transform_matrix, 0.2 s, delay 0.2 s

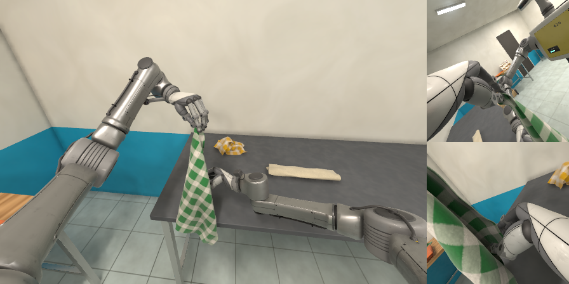R 647 122 919, -27 89 -38, 96 29 0, 15, tips 16 36 134, 25 66 135, 6 69 135, -11 68 131. L 645 111 1171, -31 -49 -82, 44 69 -58, 0, tips 19 -52 133, 26 -61 137, 6 -56 136, -12 -52 131. Base. Head 6 30. Camera 147 10 1413, 86 9 -50, 10 -99 0
right matrix: -0.105 0.958 -0.268 0.647 0.360 0.287 0.888 0.122 0.927 -0.004 -0.375 0.919; gripper: 0.015; thumb: 0.016 0.036 0.134; index: 0.025 0.066 0.135; middle: 0.006 0.069 0.135; ring: -0.011 0.068 0.131
left matrix: -0.845 0.437 -0.309 0.645 0.535 0.691 -0.486 0.111 0.001 -0.575 -0.818 1.171; gripper: 0.000; thumb: 0.019 -0.052 0.133; index: 0.026 -0.061 0.137; middle: 0.006 -0.056 0.136; ring: -0.012 -0.052 0.131
base: 0.000 0.000 0.000
head: 0.105 0.524

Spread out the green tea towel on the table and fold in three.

right matrix: -0.105 0.958 -0.268 0.647 0.360 0.287 0.888 0.122 0.927 -0.003 -0.375 0.919; gripper: 0.012; thumb: 0.016 0.038 0.134; index: 0.025 0.064 0.135; middle: 0.006 0.067 0.135; ring: -0.011 0.065 0.131
left matrix: -0.845 0.437 -0.309 0.645 0.535 0.692 -0.485 0.111 0.001 -0.575 -0.818 1.172; thumb: 0.019 -0.060 0.130; index: 0.023 -0.049 0.133; middle: 0.006 -0.052 0.134
